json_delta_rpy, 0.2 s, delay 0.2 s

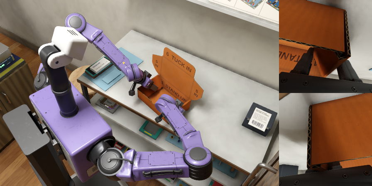R 543 -141 31, 61 2 -79, -3 100 0, 13. L 534 78 42, 57 -4 -82, -2 100 -6, 56. Base. Camera -122 -623 1131, 40 49 -77, 77 -63 0

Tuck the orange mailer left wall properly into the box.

{"right": {"grip": 0.08}}
